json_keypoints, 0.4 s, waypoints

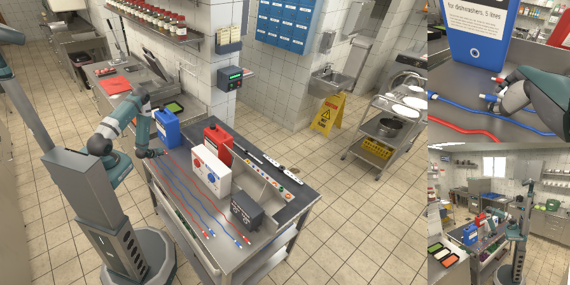R 453 -18 15, 34 37 -86, 76 -65 3, 16, tips 16 25 124, 15 69 125, 6 43 74. Base. Camera -549 -802 1138, 72 26 -64, 34 -94 1
{"arm": {"points": [412.2, -62.1, 118.7, 439.7, -6.4, 14.5, 467.1, -29.7, 15.4], "thumb": [15.6, 25.3, 123.9], "index": [15.1, 69.1, 125.4], "middle": [6.3, 43.4, 74.1]}, "base": [0.0, 0.0, 0.000]}

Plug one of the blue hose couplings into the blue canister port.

{"arm": {"points": [412.5, -61.5, 115.5, 438.9, -5.3, 11.1, 467.9, -29.9, 12.1], "thumb": [14.7, 23.7, 124.7], "index": [14.8, 68.8, 124.9], "middle": [6.2, 43.4, 73.4]}, "base": [-0.2, 0.0, 0.000]}
